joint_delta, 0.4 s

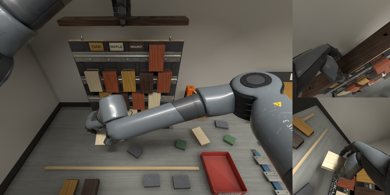R joints 89 28 -93 107 51 -46 29, 490 180 199, 32 -11 -94, 18 98 -5, 32, tips 16 13 124, 26 78 125, 6 45 64, -13 42 57. L joints 100 43 -52 78 70 -98 51, 661 74 579, 0 0 -100, -100 0 0, 52, tips 17 -11 124, 27 -80 125, 6 -80 125, -16 -80 121. Torso joints 711. Base. Head 0 40. Camera 136 0 676, 76 0 -64, 0 -100 0

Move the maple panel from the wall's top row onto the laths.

R410410487337744624323485t503521497i498480496m500500500r500499500 L501501501501500499500485t502472495i500515498m500509499r499504499 B500500500
